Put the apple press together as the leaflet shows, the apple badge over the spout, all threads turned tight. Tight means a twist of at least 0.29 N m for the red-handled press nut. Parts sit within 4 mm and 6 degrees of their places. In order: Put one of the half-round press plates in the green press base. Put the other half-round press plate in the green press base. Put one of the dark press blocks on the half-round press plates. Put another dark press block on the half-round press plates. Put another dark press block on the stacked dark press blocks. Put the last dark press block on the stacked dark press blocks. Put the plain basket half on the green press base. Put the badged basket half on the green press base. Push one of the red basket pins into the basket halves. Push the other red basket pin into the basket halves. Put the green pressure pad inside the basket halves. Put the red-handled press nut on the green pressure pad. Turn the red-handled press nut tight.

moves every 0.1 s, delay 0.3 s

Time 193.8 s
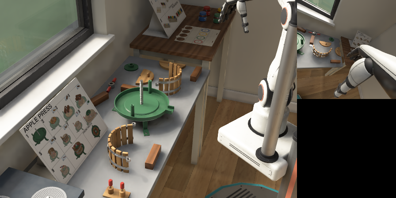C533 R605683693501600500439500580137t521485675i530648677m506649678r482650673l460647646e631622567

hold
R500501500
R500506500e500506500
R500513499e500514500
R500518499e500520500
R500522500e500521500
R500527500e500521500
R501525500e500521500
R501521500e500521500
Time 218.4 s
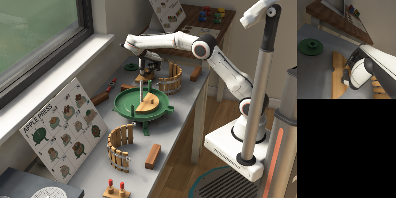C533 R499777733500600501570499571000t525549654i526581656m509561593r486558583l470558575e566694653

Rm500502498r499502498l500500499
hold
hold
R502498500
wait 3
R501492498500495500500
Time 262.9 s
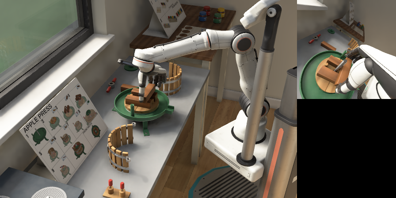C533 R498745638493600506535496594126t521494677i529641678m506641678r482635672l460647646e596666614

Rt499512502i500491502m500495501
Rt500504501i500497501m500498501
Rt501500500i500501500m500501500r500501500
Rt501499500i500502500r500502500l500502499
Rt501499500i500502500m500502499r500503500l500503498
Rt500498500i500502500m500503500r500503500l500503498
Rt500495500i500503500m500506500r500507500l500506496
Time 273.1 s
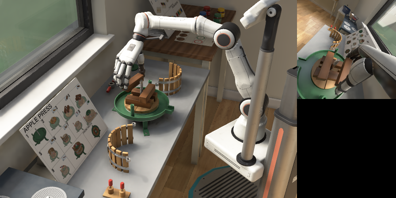C533 R482738648503600496447498415130t521491677i530643678m505641678r482637673l460637651e587672636

hold
R501500499
hold
hold
R505503499
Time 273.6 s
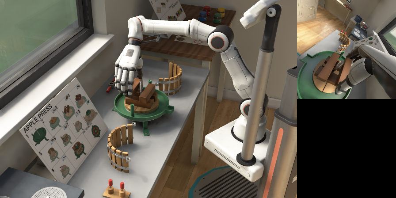C533 R482742644505600496464498407129t521491677i530643678m505641678r482637673l460637651e580676637

R508508499500500501500
R508509499
R505507499t501514503
hold
hold
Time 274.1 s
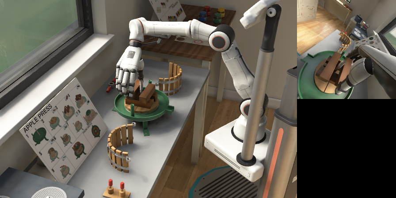C533 R484744643505600496464498407129t521491677i530643678m505641678r482637673l460637651e581675637

hold
R501500500t500510502i500494501m500495500
Rt500503501i500498501m500498501
Rt500499500i500501500m500501500r500501500
Ri500501500m500502500r500502500l500501499
Rt500499500i500501500m500502500r500503500l500502499
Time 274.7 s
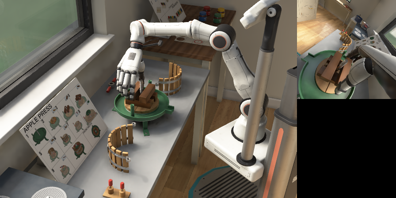C533 R484746643505600496464498407130t521491677i530642678m505641678r482637673l460637651e582675636

Rt500498500i500502500m500502500r500503500l500503498
Rt500493497i500505498m500507499r500507500l499509496
Rt500489495i500508496m500510498r500514498l500510495
Rt500493497i500507497l499516491
Rl499510494
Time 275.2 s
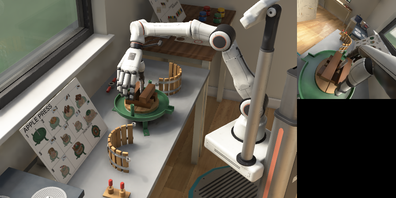C533 R484746643505600496464498407136t522488676i530646678m505644678r482640673l461636651e582675637

Ri499500500
Ri500499500l499503498
hold
Rl499504497
hold
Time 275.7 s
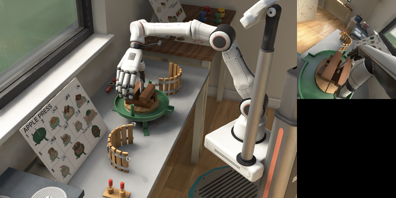C533 R484746643505600496464498407137t522480673i530652675m505653676r482654671l460649645e582675637

R501498500
R501494500l499505497e500496500
R502488500e500489500
R502480500l499504497e500482500
R501475500l501500500e500479500
R501473500l501499501e500478500
R501474500e500478500
R502477500e500479500
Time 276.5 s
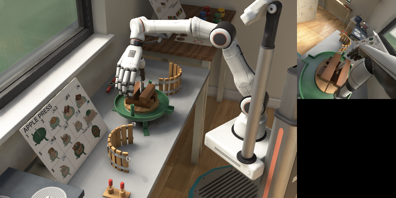C533 R485741643505600496464498407137t522480673i530652674m505653676r482654671l460652643e582670636

R502480500e500480500
R502480499e500480500
R501479499e500480500
R501480500e500480500
R501484500e499480500
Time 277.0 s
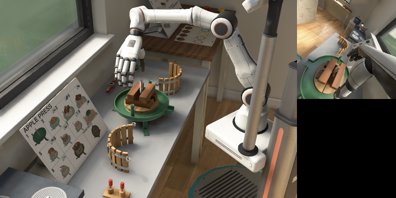C533 R484728643505600496464498407137t522480673i530652674m505653676r482654671l460651643e582659636

R502491500e500486500
hold
R501499500
hold
hold
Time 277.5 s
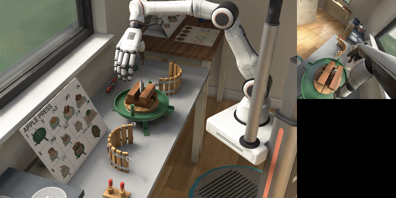C533 R484720643505600496464498407137t522480673i530652674m505653676r482654671l460651643e582648637

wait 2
Rt500501501i501499501m501499500r500482502l500496502
Rt500503502i503497502m502498501r501434490l503461510
Rt500504502i503495503m503496502r502412456l508418492
Ri503497502r503427425l509412453
Rm502498501r502468436l506445437
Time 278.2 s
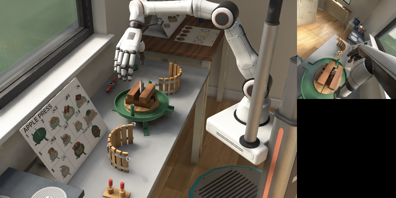C533 R484720643505600496464498407137t522480673i530652675m505653676r482650671l461650644e582648637

Rl502486451
Ri500501500r501500492l501500482
Rt500503501i500499500m500497500r501500497
R502496500500504500500l501500497
R503492502500510501500
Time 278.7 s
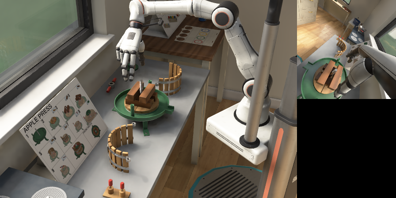C533 R484720643505600496464498407137t522484675i534647678m509649678r485557597l469554592e582648637

R506490505500518501500
R510490508500524500500
R511492509500527500500l500500499
R511495509500528501500t500502500i500498500m500499500
R511497510501528501500t500508501i500492501m500493500
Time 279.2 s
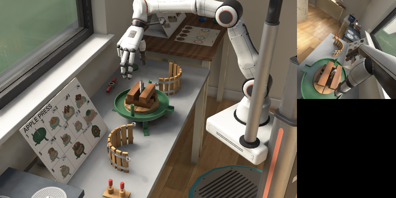C533 R485718644504600495450498413137t522487676i534646678m509647678r486557594l470555586e587645635

R511498510501527501500t500512500i500487500m500488500
R512499510501527501500t500512500i500488500m500488500
R513500511501528501500t499510500i500490500m500488500
R514500511502528500500t499511500i500489500m500488500
R514501512502528500500t500513500i500488500m500488500
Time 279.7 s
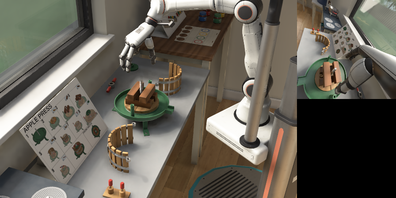C533 R490716649502600494416498445128t522492677i534641678m509643678r486557594l470555585e605638627

R514502512502527500500t500511500i500489500m500488500
R515503513501527500500t500510500i500488500m500488500
R515503513501527500500t500509500i500488500m500488500
R514503513502525500500t500509500i500488500m500488500
R514504513502524499500t500509500i500488500m500488500
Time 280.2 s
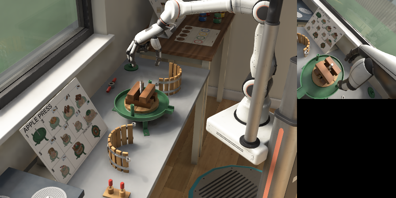C533 R497717656498600495400498502086t521513677i534620678m509621678r486557594l470555585e621635618

R514505514501525499500t500509500i500488500m500488500
R515506515501526499500t500510500i500487500m500488500
R516506515502527498500t500510500i500487500m500488500
R516506515502527498500t500511500i500494500m500494500
R516507516501527498500t500511500i500495500m500495500
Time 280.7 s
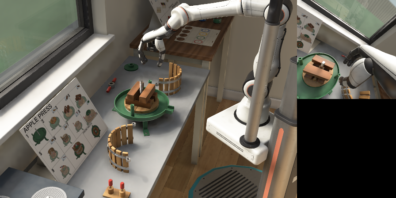C533 R504719664496600496413498549054t521526677i534601678m509602678r486557594l470555585e630636614

R516508517501528498500t500501499
R516509517501528498500t500505499i499495499m500494499r500500498l501501498
R516509517501528498500t500503500i500499500m500498500r499500500l501500500
R516508516501528498500t500505499i500498499m500499499r500500499
R516509516501529498500t500499500i500502500m500501500r500500501l500500501
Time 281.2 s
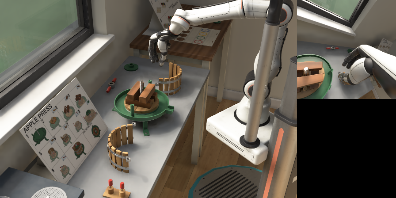C533 R512723672495600498449499586027t521541677i534588678m509590678r486557594l470555585e631636615

R516510517500528498500t500501500
R516510517500528498500
R516510516500528497500
R515510515500528498500
R515511516500528498500
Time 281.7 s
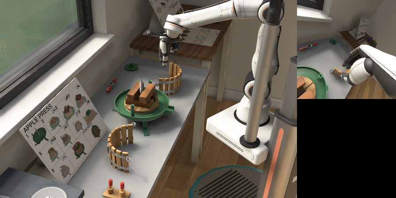C533 R520728681495600500501500600024t521543676i533587678m509588677r486557594l470555585e622635618

R515511515499528498500
R515511515499528498500
R514511515500528498500
R513510514500528498500
R513510513499528499500
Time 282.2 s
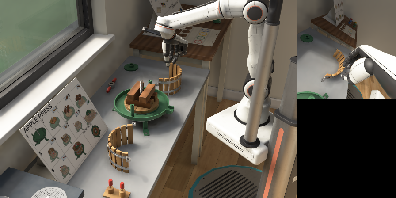C533 R528733690497600501552501586023t522545676i533588678m509588677r486557594l470556585e609637623

R513511512499528499500
R512511512499528499500
R511510511499528499500
R510509509499527500500
R509510509499528500500
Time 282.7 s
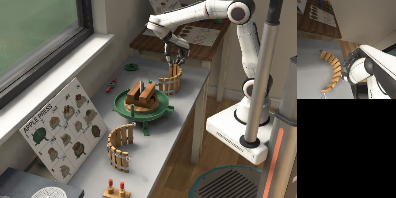C533 R535739697499600501588500547023t522545676i533588678m509588677r486557594l470556585e596641632

R509511509499527500500
R510515509499525500500
R509515508499522500500
R506512505500517500500
R503507502500511500500
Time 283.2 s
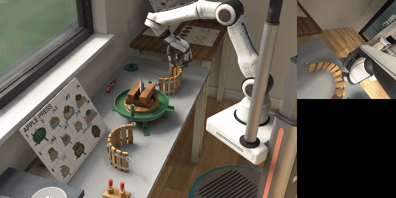C533 R540745703499600500600501494023t522545676i533588678m509588677r486557594l470556585e587648643

R502502499500505500500
hold
R501499500
hold
R501501500
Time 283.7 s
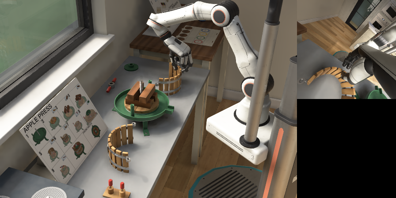C533 R542751705500600500594500467023t522545676i533588678m509588677r486557594l470556585e584652650

R502506499
R503512498
R502516498500499500500
R501516499t500503500i500497500m500497500
R501513499t500505499i500498500m500498500r500500499l500500499
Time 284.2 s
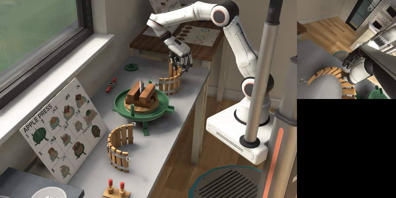C533 R543752705500600500594500467023t522545676i533588678m509588677r486557594l470556585e584652650

R502508499t500500501i501500500m500500501r499500500l501500500
R502503500t500503500i500499500m500499500
Rt501511497i499494498m500494498r500501497l500500498
R501499500t500502500i499500500m500499500r501500500l500500501
Rt500506498i500498499m500497499r500500498l500500499
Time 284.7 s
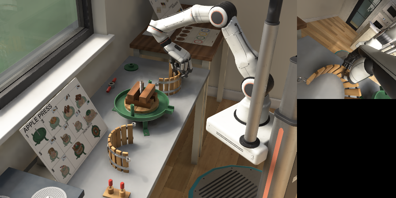C533 R543760704500600500595500467017t522548676i533586678m509586677r486557593l470556584e582653651

Rt501513496i499495499m499494498r500501497l501501497
Rt503526490i498487496m499488494r500500496
Rm499489494r500500496l501501496
Rt503523491i499489496m500488495r500500496l501501497
Rr500501496l501501497
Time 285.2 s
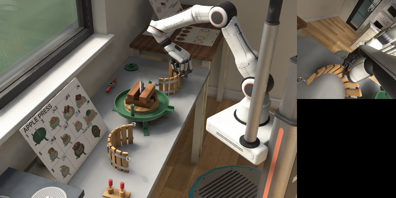C533 R543760705500600500595500468007t522554675i533583677m509582677r486557591l470556583e582653651

R501496500i498489496r500501496l500501497
R501490500t502524491i498488496m499488495r500501496l500501497
R501485500
R501484500t502525490r499501496l500501497
R501487499
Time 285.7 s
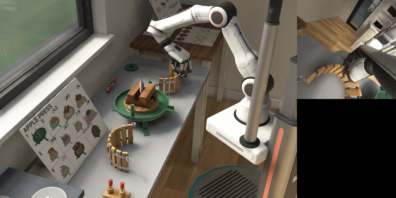C533 R543760705500600500595500468004t522556675i533581677m509581677r486558585l470558577e582653651

R501492499
Rr500502499l500500498
hold
hold
R499492499500495501500
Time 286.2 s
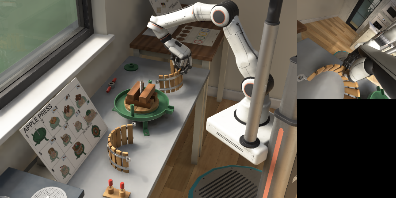C533 R543754704500600500595500468004t522555675i533581677m509580676r486559580l469559573e584652650

R497485497500489501500
R492477493500483501500
R488473490501479501500
R485471488501475501500
R484473487501473501500
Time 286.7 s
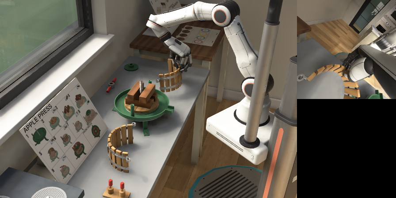C533 R542750704500600500598500478004t523555675i533581677m509580676r486561580l469559572e585651648

R482474487500473502500
R480473485500472502500
R478471483500472502500
R477471482500473502500
R475471482500472502500
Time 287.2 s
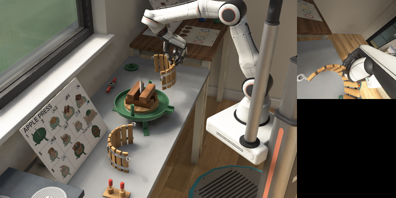C533 R532736697498600499596502528004t523555675i533581677m509580676r486561580l469559572e590645637

R474471481500472502500
R473472479500472502500
R472473479500472502500
R470473479499472502500
R471476479499473502500
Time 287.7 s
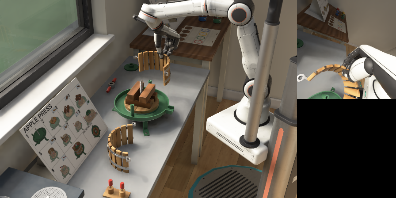C533 R517721687497600497568504573004t523555675i533581677m509580676r486561580l469559572e596640627

R471478479499472502500
R471479478498472502500
R471483479498472502500
R470486479498472502500
R471489479498472502500
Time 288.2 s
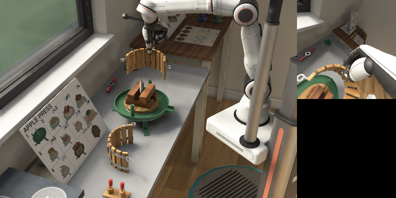C533 R501708675500600495520505598004t523555675i533581677m509580676r486561580l469559572e600639623

R472491481498472502500
R473496481498472502500
R475500482498472502500
R476505483498472502500
R478509485498472502500
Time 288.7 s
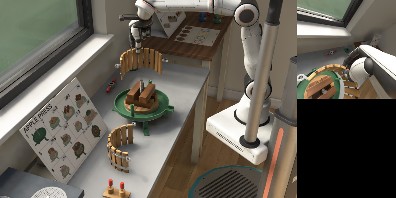C533 R484703663504600493467508594004t523555675i533581677m509580676r486561580l469559572e600639621

R480515486498472502500
R483520487498473502500
R484530489498475501500
R486539491498479501500
R490543494498484501500
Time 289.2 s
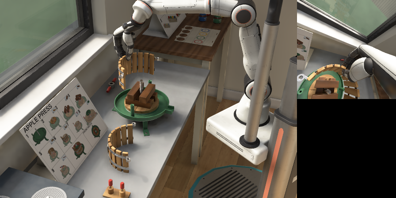C533 R472709654508600495423510563004t523555675i533581677m509580676r486561580l469559572e597640622

R495541496498489501500
R499531499498494502500
R502522500499496501500
R502510501
Rt501526489m499490496r499501499
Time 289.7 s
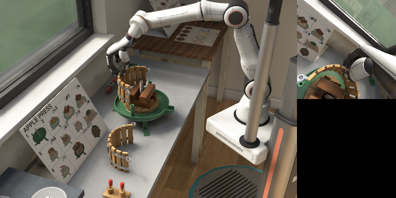C533 R465730650511599497406511533004t523555675i533581677m509580676r486561580l469559572e591642624

R502499501499501501500
hold
hold
R505501498500500499500
R509506497500500498500
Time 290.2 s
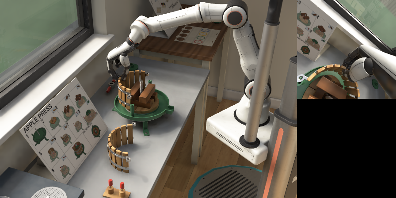C533 R466735650510599496406510531004t522555675i533581677m509580677r485561579l469559572e590642625

R508509498500500498500
R506511499
R504510499
R503508499
R501505500
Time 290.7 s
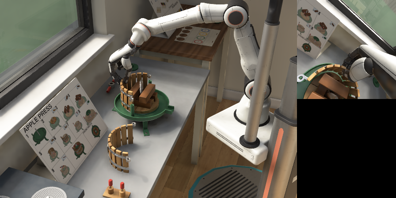C533 R468738649512599497406512531004t522555675i533581677m509580677r485561579l469559572e591642625

R501504500
R502502500
hold
hold
hold
